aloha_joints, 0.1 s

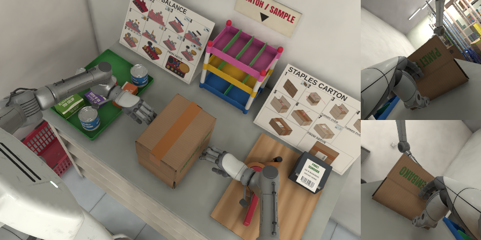R joints 23 35 -29 74 122 -62 -93, 571 -150 911, 9 64 -77, 10 76 64, 59, tips 12 13 134, 25 89 136, 6 88 135, -12 89 131. L joints 33 34 -36 59 129 -72 -101, 592 156 913, 0 -64 -77, 0 77 -64, 60, tips 12 -13 134, 25 -88 135, 7 -89 135, -11 -89 131. Torso joints 928. Base. Camera 79 -226 2024, 46 21 -86, 50 -86 6
[0.583, 0.602, -0.624, 1.024, 2.257, -1.257, -1.763, 0.58, 0.012, -0.013, 0.134, 0.025, -0.088, 0.135, 0.007, -0.089, 0.135, -0.011, -0.089, 0.131, 0.397, 0.618, -0.497, 1.300, 2.124, -1.081, -1.615, 0.57, 0.012, 0.013, 0.134, 0.025, 0.089, 0.136, 0.006, 0.088, 0.135, -0.012, 0.089, 0.131, 0.928, 0.000, 0.000, 0.000]

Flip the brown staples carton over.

[0.583, 0.601, -0.624, 1.025, 2.256, -1.256, -1.762, 0.58, 0.012, -0.013, 0.133, 0.025, -0.088, 0.135, 0.007, -0.089, 0.135, -0.011, -0.089, 0.131, 0.397, 0.618, -0.497, 1.300, 2.124, -1.081, -1.615, 0.57, 0.013, 0.013, 0.134, 0.025, 0.089, 0.136, 0.006, 0.088, 0.135, -0.012, 0.089, 0.131, 0.928, 0.000, 0.000, 0.000]
